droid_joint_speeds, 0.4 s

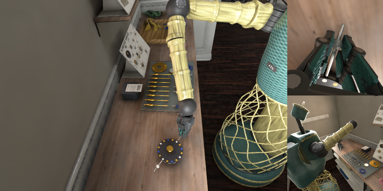R joints 107 12 46 106 -86 -46 -130, 647 56 41, 4 3 -100, -60 80 0, 15. Torso joints 720. Camera 869 554 966, -4 -68 -73, -97 20 -13

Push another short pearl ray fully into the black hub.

[-0.02, -0.02, 0.02, -0.07, 0.15, -0.10, -0.13, 1.00, 0.000]
